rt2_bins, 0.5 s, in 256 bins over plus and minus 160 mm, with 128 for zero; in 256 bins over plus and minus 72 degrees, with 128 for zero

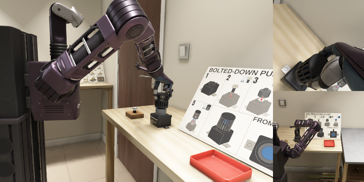R 476 -15 977, 0 0 -100, 91 42 0, 51, tips 13 8 105, 20 71 106, 5 72 105, -8 34 49, -18 33 44. Base. Camera 223 -784 1128, 17 97 -16, 98 -17 3

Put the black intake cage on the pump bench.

0 132 66 133 128 128 128 141 128 128 128 128 128 128 128 128 128 128 129 127 128 128 128 128 128 128
